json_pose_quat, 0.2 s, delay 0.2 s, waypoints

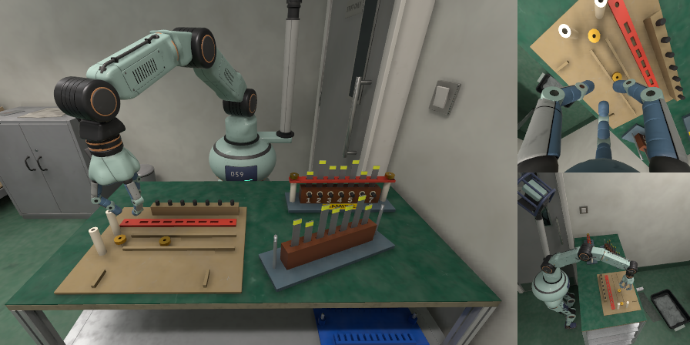R 576 -234 159, -10 -1 -100, -43 90 3, 33, tips 0 -25 147, 21 12 147, -21 12 147. Base. Camera 1039 66 493, -88 1 -47, 1 100 0
{"arm": {"position": [0.576, -0.234, 0.159], "rotation": [0.048, 0.222, -0.974, -0.006], "gripper": 0.033, "thumb": [0.000, -0.025, 0.147], "index": [0.021, 0.012, 0.147], "middle": [-0.021, 0.012, 0.147]}, "base": [0.000, 0.000, 0.000]}

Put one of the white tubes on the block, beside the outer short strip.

{"arm": {"position": [0.580, -0.333, 0.130], "rotation": [0.010, 0.157, -0.987, 0.001], "index": [0.022, 0.012, 0.147]}}
